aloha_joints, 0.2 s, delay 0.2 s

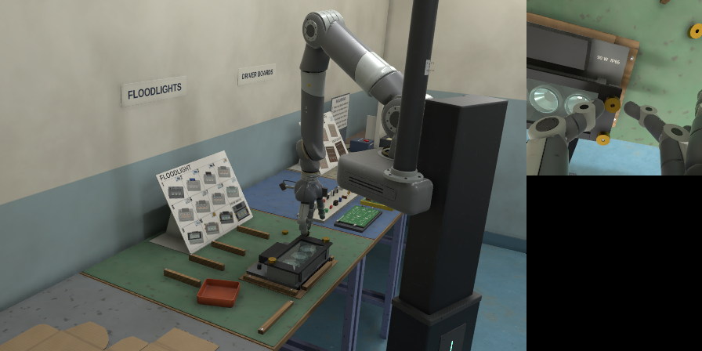R joints -6 53 -8 125 59 8 -6, 451 -15 114, 0 0 -100, 56 -83 0, 27, tips 0 -26 176, 30 116 164, 0 24 178, -30 112 167. Torso joints 989. Base. Camera -790 1114 830, 76 -57 -31, -59 -81 4
[-0.098, 0.917, -0.136, 2.175, 1.033, 0.137, -0.107, 0.18, 0.000, -0.026, 0.176, 0.030, 0.116, 0.164, 0.000, 0.024, 0.178, -0.030, 0.112, 0.167, 0.989, 0.000, 0.000, 0.000]

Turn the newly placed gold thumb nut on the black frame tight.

[-0.046, 0.908, -0.075, 2.175, 0.609, 0.091, -0.529, 0.06, 0.000, -0.014, 0.173, 0.030, 0.121, 0.160, 0.000, 0.010, 0.174, -0.030, 0.122, 0.158, 0.989, 0.000, 0.000, 0.000]
